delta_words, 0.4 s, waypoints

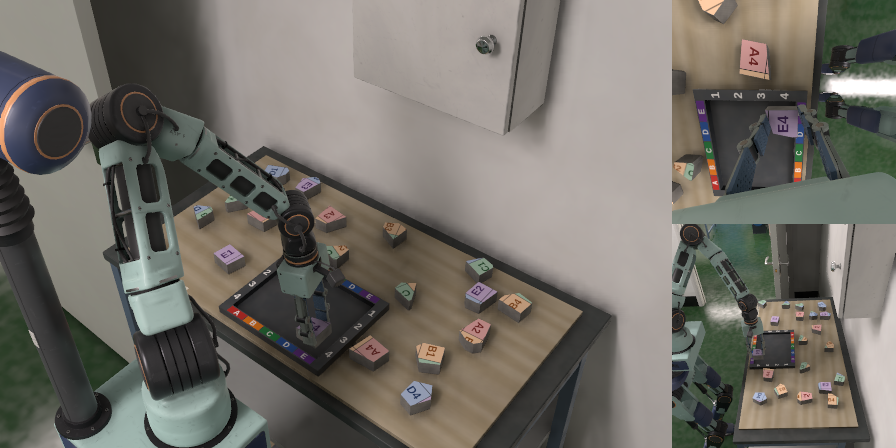R -78 1176 1068, 9 99 -4, -41 0 -91, 49. Base. Camera 2094, -2 65 76, 100 3 0

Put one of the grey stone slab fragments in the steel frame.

R right 2 down 4 cw 1 close 6
